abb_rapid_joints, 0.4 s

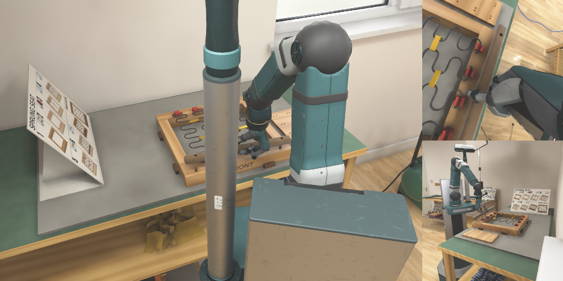R joints -24 5 133 39 105, 381 176 93, -6 61 -79, 15 -78 -61, 0, tips 58 25 119, 20 39 114, 5 40 64. Torso joints 569. Base. Camera -506 101 830, 78 15 -61, 19 -98 -1
MoveAbsJ [-24.3,5.1,133.4,38.7,105.4], vmax, fine, tool0;
g_MoveTo 0.0;
Set_thumb [57.5,24.8,119.2];
Set_index [20.3,39.3,113.5];
Set_middle [5.2,40.0,64.3];
Set_torso [569.1];
Set_base [0.0,0.0,0.0];

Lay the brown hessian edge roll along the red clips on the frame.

MoveAbsJ [-24.0,6.5,134.5,36.2,105.2], vmax, fine, tool0;
Set_thumb [51.5,31.8,120.3];
Set_index [20.2,37.9,112.5];
Set_middle [5.1,40.0,64.2];
Set_base [-0.1,0.0,0.0];
